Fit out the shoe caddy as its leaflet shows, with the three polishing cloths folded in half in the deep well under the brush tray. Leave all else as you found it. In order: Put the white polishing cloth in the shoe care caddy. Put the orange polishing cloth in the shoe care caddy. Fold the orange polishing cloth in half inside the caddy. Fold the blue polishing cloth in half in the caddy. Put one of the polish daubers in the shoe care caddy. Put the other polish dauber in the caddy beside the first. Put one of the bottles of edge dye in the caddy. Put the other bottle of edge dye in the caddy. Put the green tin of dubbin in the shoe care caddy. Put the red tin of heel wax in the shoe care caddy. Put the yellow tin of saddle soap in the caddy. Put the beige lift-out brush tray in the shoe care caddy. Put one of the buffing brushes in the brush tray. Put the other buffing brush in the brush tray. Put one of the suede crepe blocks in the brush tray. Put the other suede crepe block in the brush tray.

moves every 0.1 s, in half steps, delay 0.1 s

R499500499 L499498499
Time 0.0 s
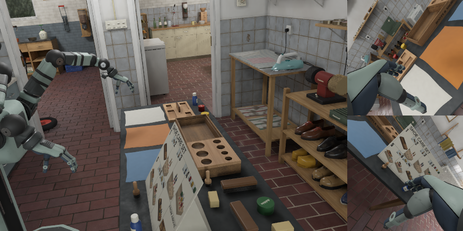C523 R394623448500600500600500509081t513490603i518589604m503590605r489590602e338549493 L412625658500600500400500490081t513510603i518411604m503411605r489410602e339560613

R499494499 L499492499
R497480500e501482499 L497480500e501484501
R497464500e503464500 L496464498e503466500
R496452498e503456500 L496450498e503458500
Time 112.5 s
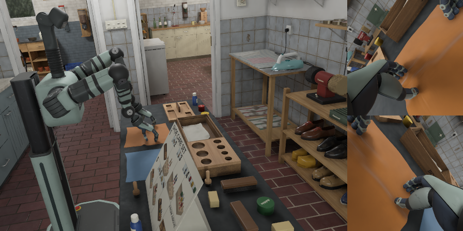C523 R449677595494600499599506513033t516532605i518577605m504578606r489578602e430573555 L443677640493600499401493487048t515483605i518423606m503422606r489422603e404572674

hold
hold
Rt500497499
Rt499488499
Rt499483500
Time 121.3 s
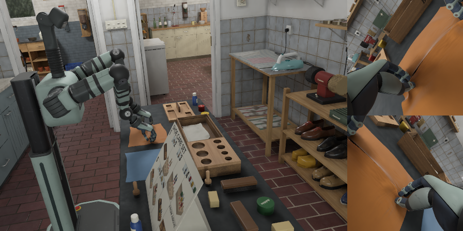C523 R450677596503600501599497514010t516532605i517549606m503560608r490549602e430574558 L443678640501600500401501486004t516468605i517451606m503452605r490452602e405573673

Rm501489498
hold
hold
hold
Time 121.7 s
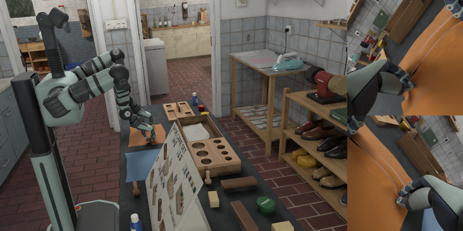C523 R449678596502600501599498514006t516532605i518549605m503553607r490549602e430574558 L443678640501600500401501486004t516468605i517451606m503452605r490452602e405573673

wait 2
Rt496501500i500499500m500497499r500499500 Lt497499500m500501500r500501500
Rt496504500i500495500r500496500 Lt497496500i500505500m500505500r500505500
Rt497505500i500494500r500495500 Lt497495500i500506500r500506500
Rt498506499i500493499r500495500 Lt498494500i500507500m500506500r500506500
Rt499507499i500492498r500494500 Lt498493499i500503499m500507499r500506499
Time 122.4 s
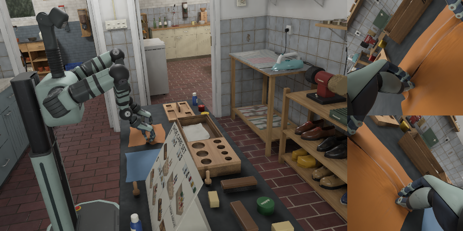C523 R449678596502600501599498514005t514532606i518547606m504553607r490546602e430574558 L443678640501600500401501486002t515467605i518452607m503454606r490455603e405573673

Rt500513496i499491497m500494498r500496500 Lt498497499m500507499
Rt502525489i498485494m500490496 Lt499484495i499512496m501506497
Rt504536480i497478490m500486494 Lt501471488i499519493m502509495
Rt504536479i498477489 Lt504460480i498525489m502512493r500501500
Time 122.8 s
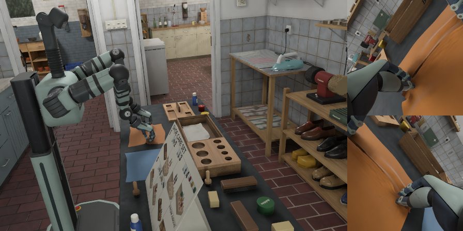C523 R449678596502600501599498514003t513534606i518546606m503552607r490541603e430574558 L443678640502600500401502486000t514468606i518453606m502457607r489461602e405573673

Lt504460479i499525488
Rt504535480r500499500 L497502500
R497502494m502488494
Lm502513493
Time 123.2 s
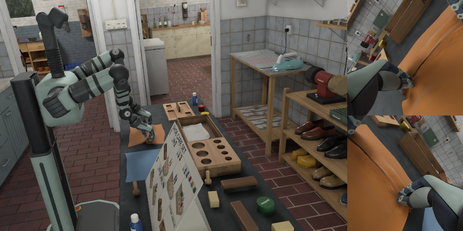C523 R449678596502600501599498514000t513536605i518547607m502550606r490541603e430574558 L443678640501600500401501486000t515465606i517453607m502457607r489462602e405573673

hold
hold
hold
R499500496 L497500497
R499496496 L497496497
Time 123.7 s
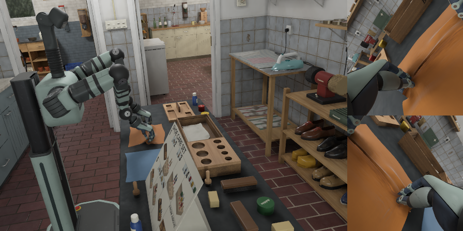C523 R449677596502600501599498514000t513536605i518547607m503550606r489540603e430574558 L443678640501600500401501486000t515465606i518453607m504456607r489462602e405573673

R497490497 L497490497e497498508
R497486497 L499482499
R497480497 L499478499
R497478497 L499478499
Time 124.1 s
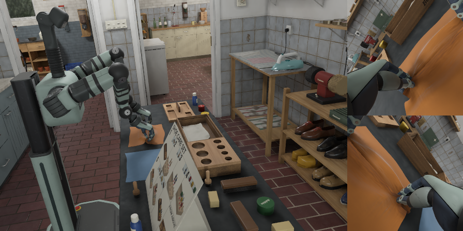C523 R449675596501600500599499514000t513536605i518547607m504548605r490540603e430572557 L443675640501600500401501487000t515465606i518453607m504456607r489462602e404572674

R499478499 L497478500
R499478499 L499476501
R499478499 L500478500
R499478499 L499478499
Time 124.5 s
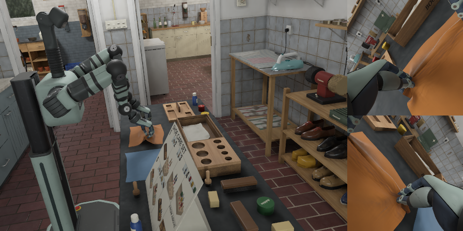C523 R449671595501600500599499513000t513536605i518547607m504548605r490540603e428568556 L443671640501600500401501486000t515465606i518453607m504456607r489462602e402568675

R499478499 L499478499
R499478499 L497478500
R499480499 L497478500
R499482499 L499480499
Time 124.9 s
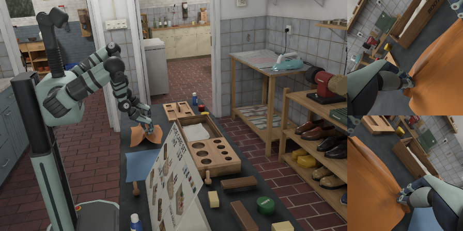C523 R449666596501600500599499513000t513536605i518547607m504548605r490540603e427564554 L443666640501600500401501486000t515465606i518453607m504456607r489462602e401565675

R499486499 L499486499
R499490499 L499490499
hold
hold
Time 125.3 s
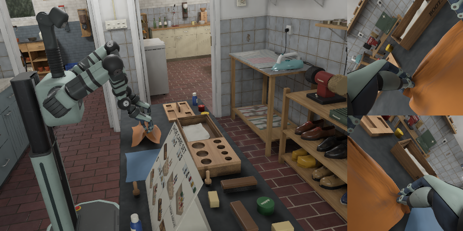C523 R449663595501600500599499513000t513536605i518547607m504548605r490540603e426562553 L443663640501600500401501486000t515465606i518453607m504456607r489462602e399562675

hold
R499494499 L500494500
R500486500e500498489 L500486500
R503476500 L503476500
R507470499500498500500 L504470502
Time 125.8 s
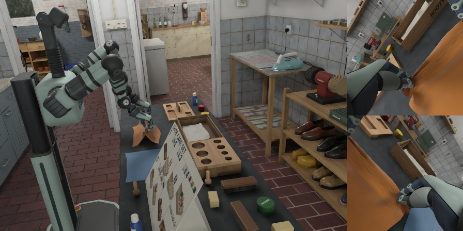C523 R449662596501600500599499513000t513536605i518547607m504548605r490540603e426562552 L443661640501600500401501486000t515465606i518453607m504456607r489462602e398561675

R508464500 L507464502500498500500
R510462502 L507462502
R510462502499498501500 L507462502
R510462502 L507462502
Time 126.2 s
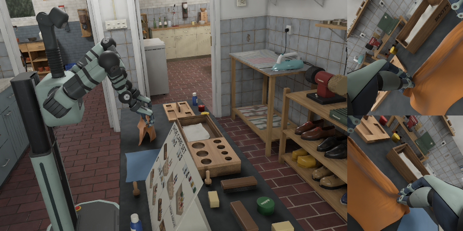C523 R452654596501600500599499515000t513536605i518547607m504548605r490540603e424557549 L445654641501600500401501485000t515465606i518453607m504456607r489462602e395557676

R510462502 L507462502500498500500
R510462499 L507460502
R510464499500498500500 L506462500
R508466500 L506466500501498501500
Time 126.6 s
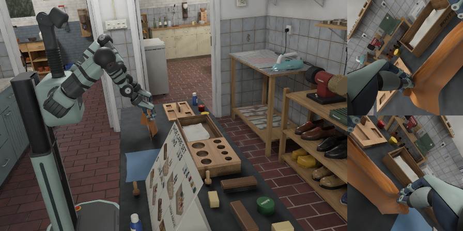C523 R454647597500600500599500515000t513536605i518547607m504548605r490540603e421552545 L447647641501600500401501485000t515465606i518453607m504456607r489462602e390552676

R506474500 L506474500
R501484499 L503484500
R500492500 L500492500
hold
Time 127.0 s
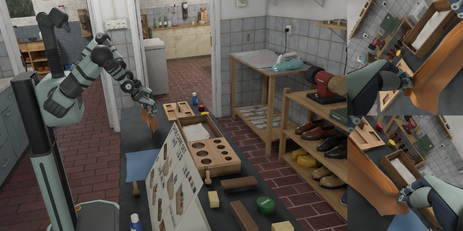C523 R455641597500600500599500516000t513536605i518547607m504548605r490540603e419550543 L448641641500600500401500484000t515465606i518453607m504456607r489462602e388549675

hold
hold
hold
hold
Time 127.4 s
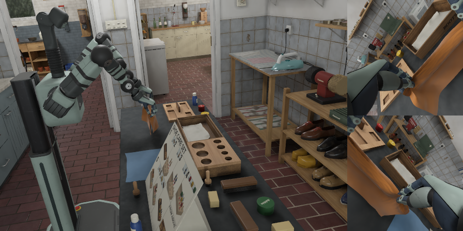C523 R456641597500600500599500516000t513536605i518547607m504548605r490540603e419550543 L448641641500600500401500484000t515465606i518453607m504456607r489462602e388549675

hold
hold
hold
hold
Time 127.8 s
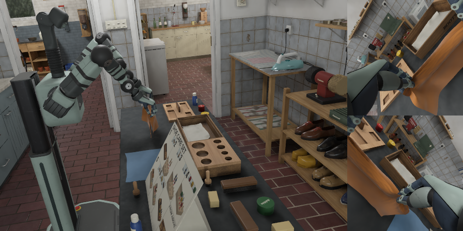C523 R456641597500600500599500516000t513536605i518547607m504548605r490540603e419550543 L448641641500600500401500484000t515465606i518453607m504456607r489462602e388549675

hold
hold
hold
hold
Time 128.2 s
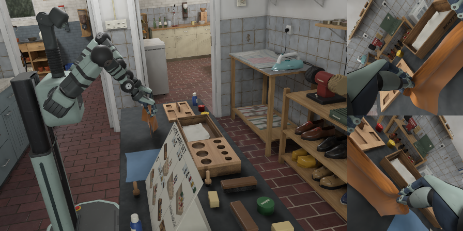C523 R455641597500600500599500516000t513536605i518547607m504548605r490540603e419550543 L448641641500600500401500484000t515465606i518453607m504456607r489462602e388549675

hold
hold
hold
hold
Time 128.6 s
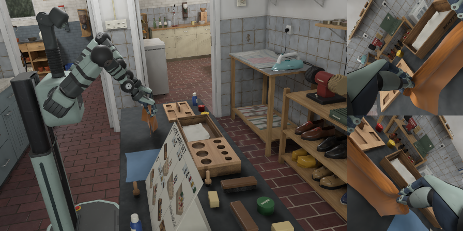C523 R456641597500600500599500516000t513536605i518547607m504548605r490540603e419550543 L448641641500600500401500484000t515465606i518453607m504456607r489462602e388549675

hold
hold
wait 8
B503496500
B511486500
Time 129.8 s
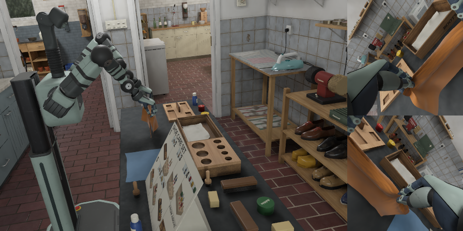C523 R456641597500600500599500516000t513536605i518547607m504548605r490540603e419550543 L448641641500600500401500484000t515465606i518453607m504456607r489462602e388549675

B521474500
B528464500
B533457499
R502500493 B535455499
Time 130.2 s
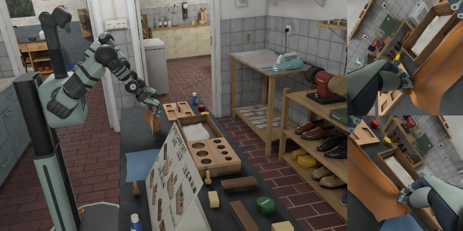C523 R465641589500600500599500516000t513536605i518547607m504548605r490540603e428550534 L458641634500600500401500484000t515465606i518453607m504456607r489462602e398549667

B532458499
B527465500
B519475500
B510488500
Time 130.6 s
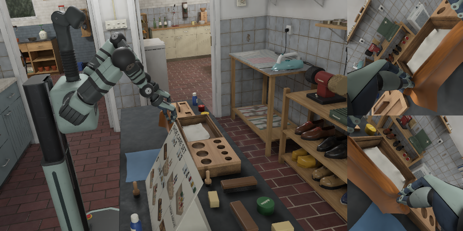C523 R482641574500600500599500516000t513536605i518547607m504548605r490540603e445550519 L475641618500600501401500484000t515465606i518453607m504456607r489462602e415549652

hold
hold
hold
hold
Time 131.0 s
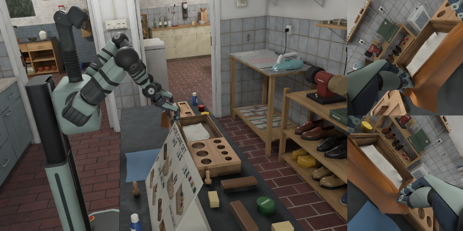C523 R485641571500600500599500516000t513536605i518547607m504548605r490540603e448549517 L478641615500600500401500484000t515465606i518453607m504456607r489462602e418549650

hold
hold
hold
hold
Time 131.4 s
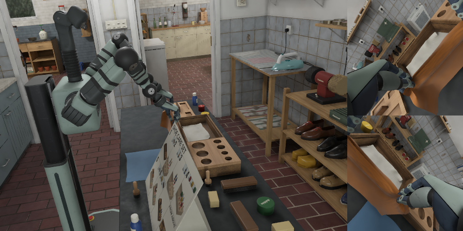C523 R486641570500600500599500516000t513536605i518547607m504548605r490540603e448550517 L479641615500600500401500484000t515465606i518453607m504456607r489462602e418549649

hold
hold
hold
hold
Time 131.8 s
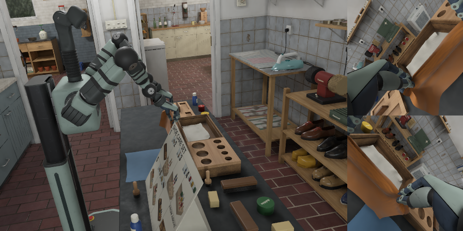C523 R485641571500600500599500516000t513536605i518547607m504548605r490540603e448550517 L478641615500600500401500484000t515465606i518453607m504456607r489462602e418549649

hold
R500500500 L500500500
R506500500 L506500500
R514502503 L514502503
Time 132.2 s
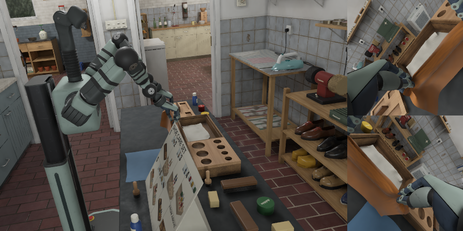C523 R486641571500600500599500516000t513536605i518547607m504548605r490540603e449550517 L479641615500600500401500484000t515465606i518453607m504456607r489462602e418549649

R521502505 L520502506
R525506506 L524504508
R528506506 L528506506
R530508505 L530510505
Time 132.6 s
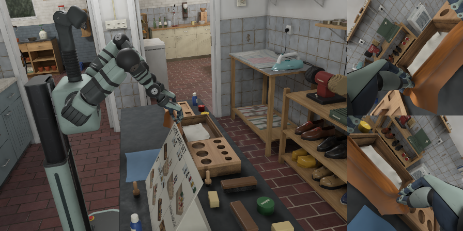C523 R490642572500600500599500516000t513536605i518547607m504548605r490540603e450552518 L483642616500600500401500484000t515465606i518453607m504456607r489462602e420551649

R528512504 L527512505
R528516504 L527514505
R528518504 L527516505
R525518503 L525518503
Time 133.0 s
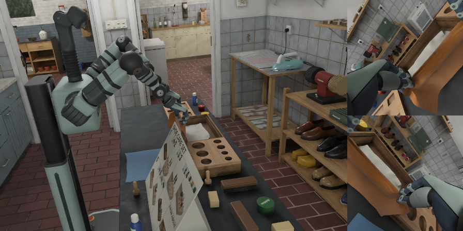C523 R497645573500600500599500516000t513536605i518547607m504548605r490540603e452555519 L490645618500600500401500484000t515465606i518453607m504456607r489462602e423554648

R525518503 L525518503
R527518502 L525518503
R525520503 L525518503
R524520502 L524520502
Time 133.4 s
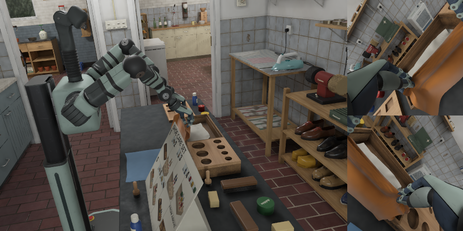C523 R504649574500600500599500516000t513536605i518547607m504548605r490540603e455559521 L496649619500600500401500484000t515465606i518453607m504456607r489462602e427558647

R523522501 L523522503
R521524502 L523524503
R520526503 L521524502
R518526502 L518524502
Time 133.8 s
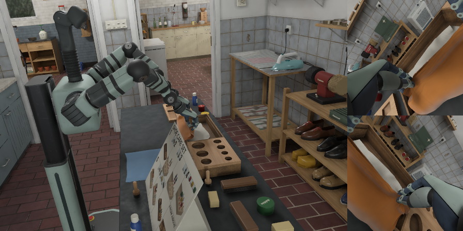C523 R509654575500600500599500516000t513536605i518547607m504548605r490540603e457564523 L502654620500600501401500484000t515465606i518453607m504456607r489462602e431563645

R520524501 L517526503
R518526502 L518526502
R518526502 L520526503
R520526501 L520526503
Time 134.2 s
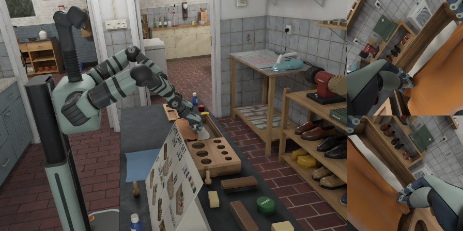C523 R514660576500600500599500516000t513536605i518547607m504548605r490540603e460569526 L506660620500600501401500484000t515465606i518453607m504456607r489462602e435568644

R521524502 L520524503
R521524502 L521522502
R521522502 L521522502
R518518502 L520520503
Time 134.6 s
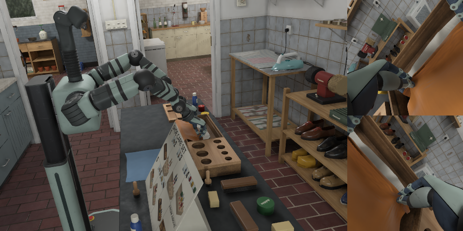C523 R519666577500600500599500516000t513536605i518547607m504548605r490540603e461575528 L512666621500600501401500484000t515465606i518453607m504456607r489462602e438574642

R516516502 L516514502
R510512502 L510510502
R506504500 L507506502
R501500499
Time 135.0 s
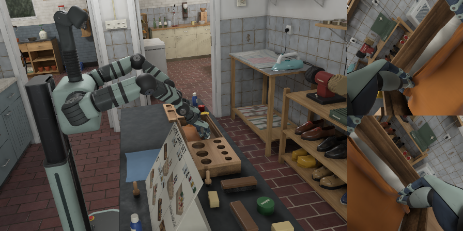C523 R523670577500600500599500516000t513536605i518547607m504548605r490540603e462580530 L515669622500600501401500484000t515465606i518453607m504456607r489462602e440578640

hold
hold
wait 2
R501500499 L500498500
R504500499 L503498500
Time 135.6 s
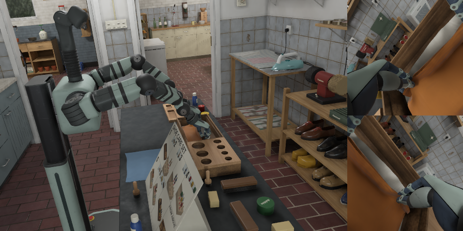C523 R523670578500600500599500516000t513536605i518547607m504548605r490540603e462580530 L516670622500600501401500484000t515465606i518453607m504456607r489462602e440579640

R507502499 L506500500
R511502500 L510502502
R514502500 L514504503499500501500
R516502502 L517504503
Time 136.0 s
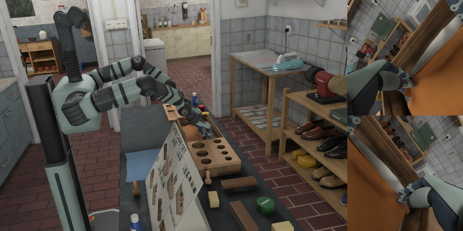C523 R525671578500600500599500516000t513536605i518547607m504548605r490540603e462582531 L518671622500600501401500484000t515465606i518453607m504456607r489462602e441580639

R516504502 L517502503
R517504500 L517500503
R517502500500500500500 L516502502
R511500500 L513502502
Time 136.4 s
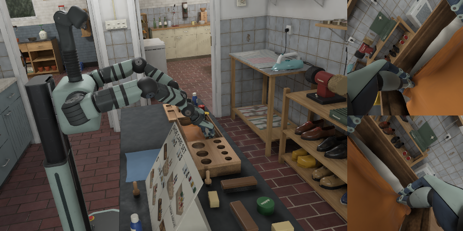C523 R529672579500600500599500516000t513536605i518547607m504548605r490540603e462585533 L522671623500600500401499484000t515465606i518453607m504456607r489462602e442583637

R508500500 L507500502
R504500499 L503498503
L501498501
hold
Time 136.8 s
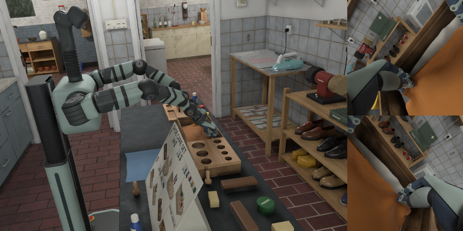C523 R532672579500600500599500516000t513537605i518548607m504548605r490540603e462587535 L525672623500600500401500484000t515465606i518453607m504456607r489462602e443585635

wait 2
Rt503530483i498478490m500492496r500501500 Lt502465482i498523489m500511493r500499500
Rt501515492i499491496m500497498r500506500 Lt500482492i499512495m499503496r500493501
Rt500496499i500501498m500503500r500511500 Lt498503498i500497499m499492499r500489501
Rt499488500i500507499m500506500r500513500 Lt497510499i500493499m499490500r500489500
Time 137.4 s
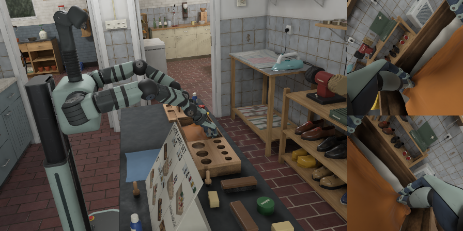C523 R532672579500600500599500516000t513537604i518548607m503548605r490543602e462587535 L525672623500600500401500484000t515465606i518452607m504455606r489458602e443585635

Rt499487500i500507498m500506500 L496498498t497511498i500492498m500491499
R497498500t499489500m500504500 L496498498t498510499m500495499r500493500
Rt500496500i500502500m500501500 Lt499504500i500498500m500499499
Ri500500501 Lr500497500
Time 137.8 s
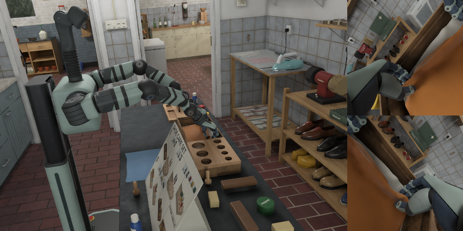C523 R532672579500600500599500516016t512525604i518554605m503554605r490554602e462587535 L525672623500600500401500484016t513474604i518446605m503446605r489449602e443585635

hold
R496498498i500499500 L496498498i500501500
hold
R496498498 L494498500
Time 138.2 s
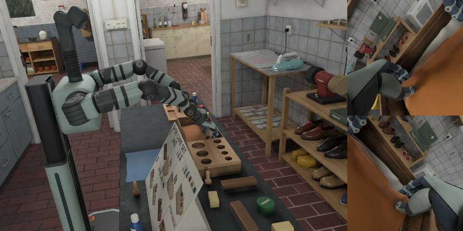C523 R532672579500600500599500516017t513524604i518554606m503554605r490554603e462587535 L524672623500600500401500484017t512476605i518446605m503446605r489446602e443585635

R494498500
L496498498
R496498498
R496496498 L496496498
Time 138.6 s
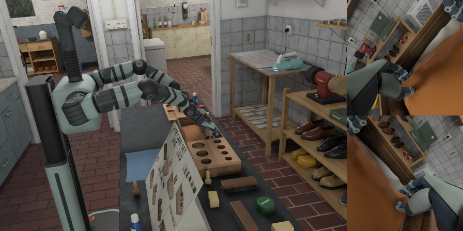C523 R531672579500600500599500516017t513525604i518554605m503554605r490554603e462586534 L524672623500600500401500484017t512476605i518446605m503446605r489446602e443584636

hold
R496494498 L497494500
R496490498 L497490500
R497484497 L494484500
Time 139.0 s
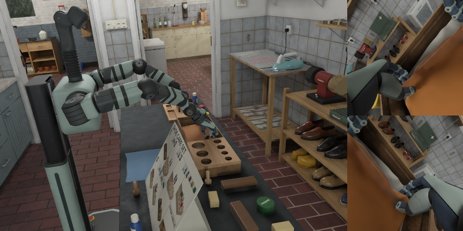C523 R531671579500600500599500516017t513525604i518554605m503554605r490554603e462586534 L524671623500600500401500484017t512476605i518446605m503446605r489446602e442584636

R496478498 L494478500
R496474498 L497474500
R496474498 L496474498
R496474498 L496474498
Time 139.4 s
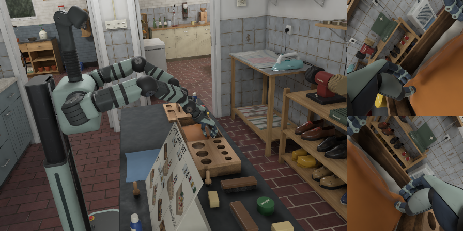C523 R531667579500600500599500516017t513525604i518554605m503554605r490554603e462583534 L524667623500600500401500484017t512476605i518446605m503446605r489446602e442581636

R496476498 L496476498e498496504
R499480499 L496480498
R497488500 L497488500
hold
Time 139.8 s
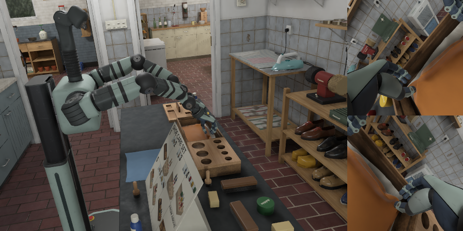C523 R531662579500600500599500516017t513525604i518554605m503554605r490554603e461579533 L523662623500600500401500484017t512476605i518446605m503446605r489446602e441578638

L499498499
hold
hold
R497500497501500499500t500498500i500502500m500502500r500503500 L497500500500500497500t501502500i500498500m500498500r500497500
R497504497502500496500e504512493 L499502499500500494500
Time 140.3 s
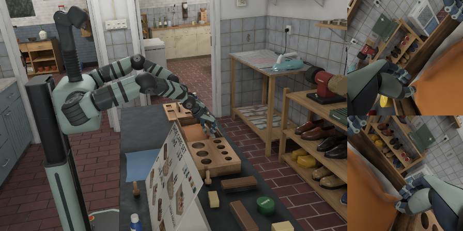C523 R531662579500600500599500516017t513525604i518554605m503554605r490554603e461579533 L523662623500600500401500484017t512476605i518446605m503446605r489446602e440578637

R496508496500500492500 L500506497502500493500
R496512493500500489500 L502510496502500490500t500501500
R494514494502500487500 L503514494502500487500
R496516496503500489500 L503518497502500487500
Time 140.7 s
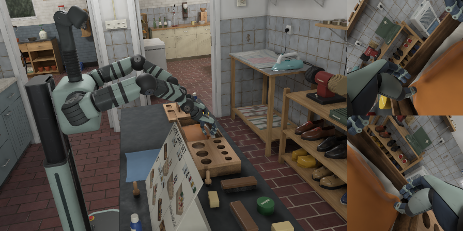C523 R531664578507600501598493516020t513523604i518556605m503556605r489557603e462580531 L524664622506600501401506484021t513477605i518444605m503444605r489443602e441579638

R496520496502500490500 L501520499503500489500
R496522496502500493500 L501522499502498493500
R496518498502500496500 L500520497500500494500
R499516499 L499516499
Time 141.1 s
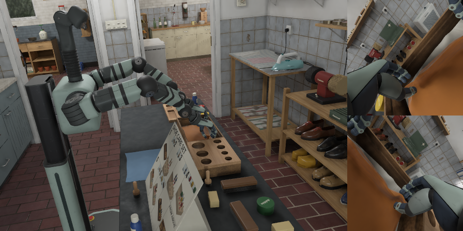C523 R530669577513599502598487516020t512523604i518556605m503556605r489557603e463582530 L525669622513599502402513484021t513478605i518444605m503444605r489443602e441582638

R497512500 L497510500
R497506500 L497504500
hold
L496500498
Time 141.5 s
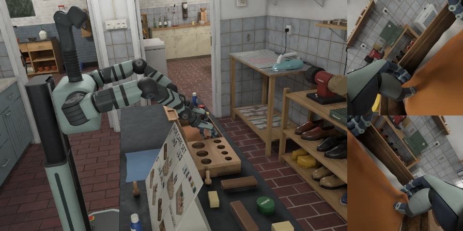C523 R530672578513599502598486516020t512523604i518556605m503556605r489557603e463584530 L525671622514599502402514484021t513478605i518444605m503444605r489443602e442584638

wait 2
Rt500502500i500498500m500499500r500497500 Lt500498500i500502500m500501500r500502500
Rt500505500i500495500m500495500r500494500 Lt500495500i500505500m500505500r500505500
Rt500505500i500495500 Li500505500r500505500
Rt500505500i500494500m500495500r500494500 Lt500495500i500506500m500505500r500505500
